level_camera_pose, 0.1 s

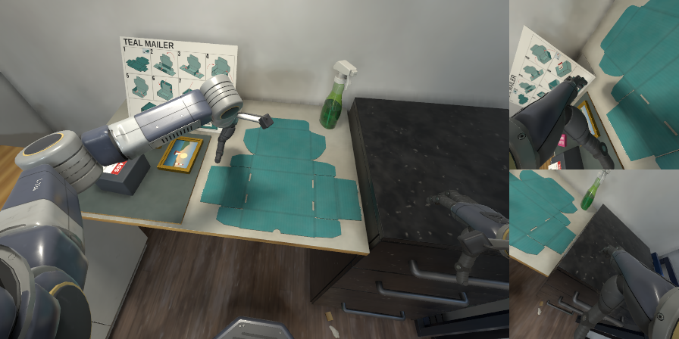R 386 479 192, 0 100 0, 14 0 99, 96, tips 15 -37 106, 21 130 107, 4 130 108, -13 131 105, -30 123 86. L -89 505 485, -26 96 -12, -13 -16 -98, 96, tips 15 36 106, 21 -130 107, 4 -131 108, -13 -131 105, -30 -123 86. Base. Head 8 52. Camera 1538, 0 79 62, 100 0 0
R597620298500600500514500599096t500500500i500500500m500500500r500500500l500500500 L478626371474596488487484402096t500500500i500500500m500500500r500500500l500500500 B500500500 E500500

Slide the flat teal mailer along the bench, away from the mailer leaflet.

R595620300501600499514501599096t500501501i500498502m500499501r500499501l500499501 Lt500499501i500501501m500502501r500501501
